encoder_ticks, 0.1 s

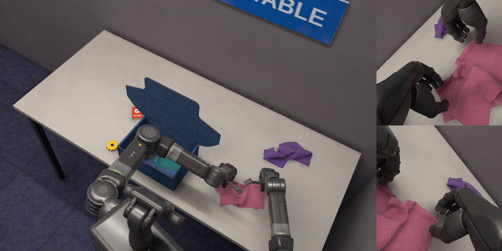R joints 71 20 -75 65 64 -49 7, 634 -49 837, 2 2 -100, 80 60 3, 32, tips 15 23 124, 21 70 125, 4 70 125, -12 71 122, -28 73 110. L joints 78 25 -94 97 36 -79 90, 532 64 838, 3 0 -100, -99 -16 -3, 33, tips 15 -23 124, 21 -71 126, 4 -71 125, -13 -72 122, -28 -74 109. Torso joints 284. Base. Camera -176 -316 2297, 44 40 -81, 71 -70 4
2853,2275,1200,2785,2771,1487,2132,32,15,23,124,21,70,125,4,70,125,-12,71,122,-28,73,110,2930,2332,977,3156,2454,1149,3072,33,15,-23,124,21,-71,126,4,-71,125,-13,-72,122,-28,-74,109,284,0,0,2048

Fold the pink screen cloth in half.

2848,2271,1199,2778,2769,1493,2129,32,15,23,124,21,71,125,4,70,125,-12,71,122,-28,72,110,2923,2330,975,3147,2447,1156,3073,33,15,-22,124,21,-72,126,4,-71,125,-13,-72,122,-28,-74,109,284,0,0,2048
